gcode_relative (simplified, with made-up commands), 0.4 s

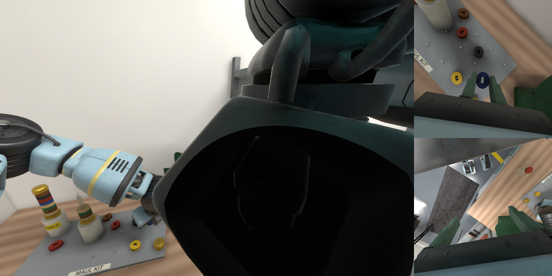R 299 12 373, 0 0 -100, 0 100 0, 110. L 467 361 76, 19 47 -86, 94 -34 2, 27. Base. Camera 196 33 523, 88 34 -34, 36 -93 0

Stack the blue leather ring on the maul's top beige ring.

T2 G91 G1 X-16.5 Y39.2 Z65.2 A-0.1 B-0.2 C15.4 S15.6
